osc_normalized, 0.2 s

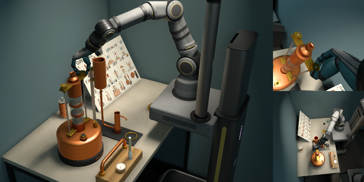R 414 345 1128, 0 0 -100, 94 34 0, 23, tips 14 19 104, 18 55 105, 4 54 105. Base. Camera -402 1390 1841, 40 -75 -53, -88 -47 0

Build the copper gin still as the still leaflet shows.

[-0.001, 0.002, -0.002, -0.002, -0.002, -0.023, 0.40, 0.002, 0.039, 0.004, -0.003, -0.006, -0.003, -0.001, 0.005, 0.001, 0.000, 0.000, 0.000]
